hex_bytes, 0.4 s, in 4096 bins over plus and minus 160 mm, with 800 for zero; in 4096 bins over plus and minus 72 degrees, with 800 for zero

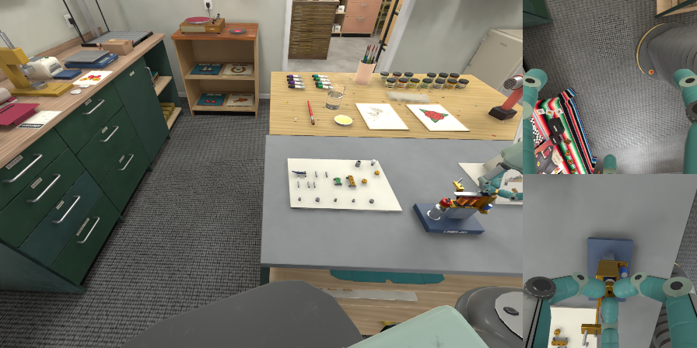R 589 430 365, 0 100 0, -49 0 -87, 10, tips 0 -13 132, 11 6 132, -11 7 133. L -519 167 78, 0 100 0, 95 0 31, 142, tips 0 82 147, 71 -41 147, -71 -41 147. Base. Head -18 45. Camera 565, 0 71 71, 100 0 0

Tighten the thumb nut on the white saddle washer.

8068097FD7FD801D2BFFF800800800800800800800800800800800800800800800000800800800800800800800800800800800800800800
